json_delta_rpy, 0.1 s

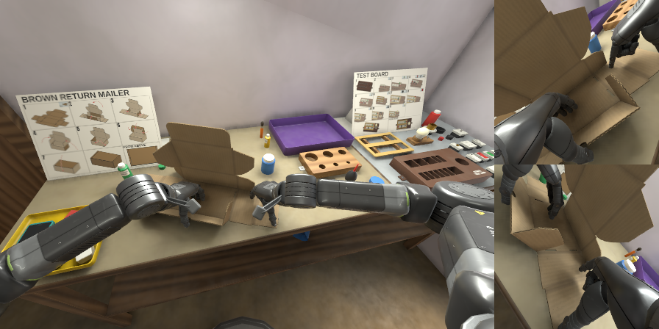R 438 -156 12, 1 -1 -100, 94 34 1, 73, tips 14 -14 122, 15 106 123, 6 43 75, -10 40 66, -21 39 60. L 466 56 37, -2 -5 -100, -88 48 0, 82, tips 15 1 124, 21 -96 125, 4 -96 125, -12 -94 122, -28 -97 106. Base. Camera 114 -20 541, 70 -18 -69, -23 -97 2

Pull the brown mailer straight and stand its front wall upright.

{"right": {"grip": 0.75}, "left": {"rotation": {"roll": 0.6, "pitch": -0.2, "yaw": -0.4}, "grip": 0.77, "thumb": {"thumb_x": -0.1, "thumb_y": -1.6, "thumb_z": -0.1}, "index": {"index_x": 0.0, "index_y": 1.7, "index_z": -0.2}, "middle": {"middle_x": 0.0, "middle_y": 2.2, "middle_z": -0.1}, "little": {"little_x": 0.4, "little_y": 4.1, "little_z": 1.5}}}
